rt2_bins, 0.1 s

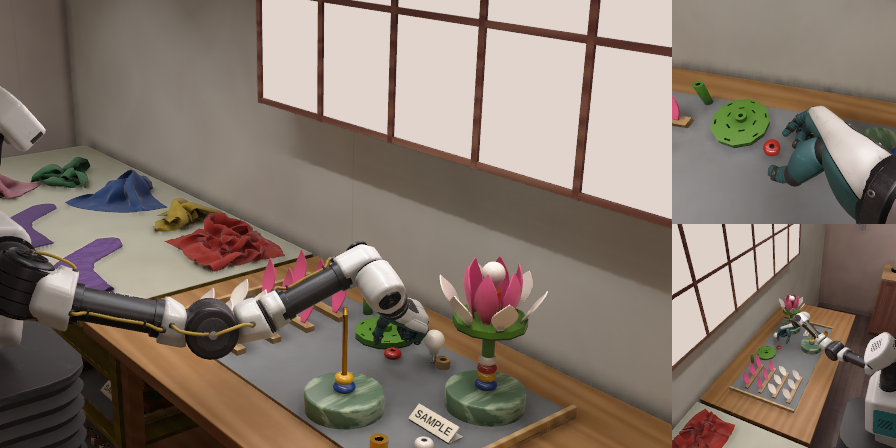R 719 -405 69, 5 49 -87, 99 -16 -4, 35, tips 15 13 125, 15 80 126, 6 44 74, -10 40 65, -22 40 59. Base. Camera -442 -1709 915, 58 75 -33, 79 -61 1

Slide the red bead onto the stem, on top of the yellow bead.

0 131 131 124 131 128 124 165 128 128 128 128 128 128 128 128 128 128 128 128 128 128 128 128 128 128
